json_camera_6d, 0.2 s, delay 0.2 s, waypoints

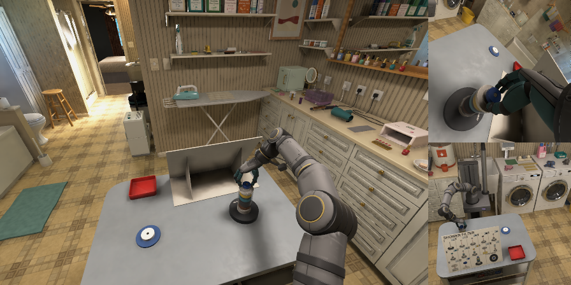R 125 159 740, 1 86 51, -100 3 -4, 34, tips 13 16 105, 18 62 105, 3 63 105. Base. Camera 1537, 0 -86 -51
{"arm": {"position": [0.125, 0.159, 0.740], "rotation": [0.055, 0.513, -0.857, -0.998, 0.032, -0.044], "gripper": 0.034, "thumb": [0.013, 0.016, 0.105], "index": [0.018, 0.062, 0.105], "middle": [0.003, 0.063, 0.105]}, "base": [0.000, 0.000, 0.000]}

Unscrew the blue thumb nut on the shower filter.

{"arm": {"position": [0.127, 0.160, 0.738], "rotation": [-0.839, 0.280, -0.467, -0.545, -0.424, 0.723], "gripper": 0.034, "thumb": [0.013, 0.015, 0.105], "index": [0.018, 0.062, 0.105], "middle": [0.003, 0.062, 0.105]}, "base": [0.000, -0.001, 0.000]}
